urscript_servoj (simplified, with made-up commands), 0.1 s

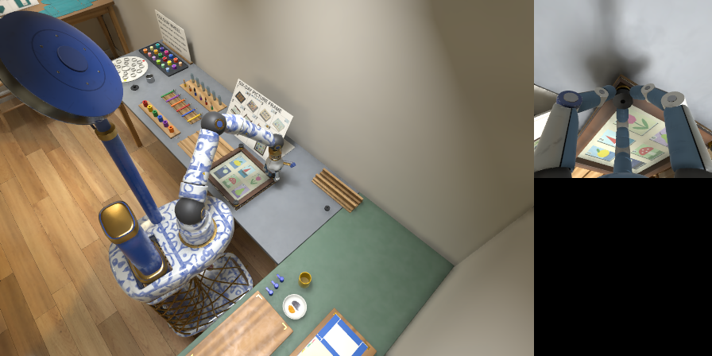R joints -43 53 -42 97 47 49 149, 537 109 876, -1 0 -100, -99 -17 0, 23, tips 0 -19 145, 16 10 145, -18 10 146. Torso joints 584. Base. Camera -55 -665 2186, 34 48 -81, 82 -57 0
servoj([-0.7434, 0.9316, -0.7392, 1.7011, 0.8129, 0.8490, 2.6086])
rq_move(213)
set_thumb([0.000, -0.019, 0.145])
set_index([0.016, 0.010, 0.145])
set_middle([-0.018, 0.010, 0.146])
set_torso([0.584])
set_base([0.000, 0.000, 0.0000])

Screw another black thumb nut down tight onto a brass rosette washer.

servoj([-0.7339, 0.9270, -0.7260, 1.6991, 0.8003, 0.8433, 2.5609])
rq_move(211)
set_thumb([0.000, -0.021, 0.145])
set_index([0.017, 0.011, 0.145])
set_middle([-0.019, 0.010, 0.146])
set_base([0.000, 0.000, 0.0001])
